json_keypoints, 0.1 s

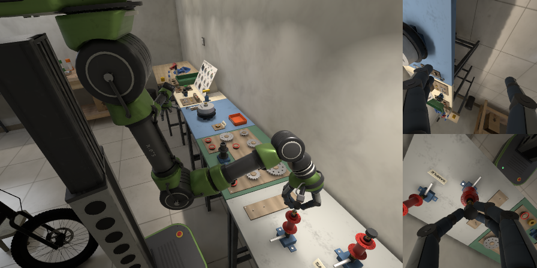R 479 -416 1047, 0 1 -100, -58 82 1, 16, tips 0 -18 144, 12 15 146, -12 16 146. L 377 610 955, 33 34 -88, -94 6 -33, 126, tips 0 75 145, 12 -74 147, -12 -74 147. Camera 61 -650 1620, 33 76 -56, 89 -44 -8
{"right": {"points": [479.6, -417.9, 1166.6, 489.4, -430.7, 1046.3, 468.8, -401.5, 1046.8], "thumb": [0.0, -17.6, 144.4], "index": [11.5, 15.0, 146.3], "middle": [-11.5, 15.5, 146.5]}, "left": {"points": [336.9, 568.4, 1060.0, 308.0, 614.1, 930.3, 445.5, 605.2, 978.8], "thumb": [0.0, 75.2, 145.4], "index": [11.5, -74.1, 146.5], "middle": [-11.5, -74.1, 146.5]}}

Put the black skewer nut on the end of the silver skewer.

{"right": {"points": [480.1, -418.9, 1157.1, 485.2, -424.6, 1036.9, 473.0, -407.3, 1037.4], "thumb": [0.0, -3.5, 138.6], "index": [11.5, 3.9, 142.0], "middle": [-11.5, 2.6, 141.5]}, "left": {"points": [336.7, 568.4, 1060.0, 307.9, 614.1, 930.3, 445.4, 605.2, 978.9]}}
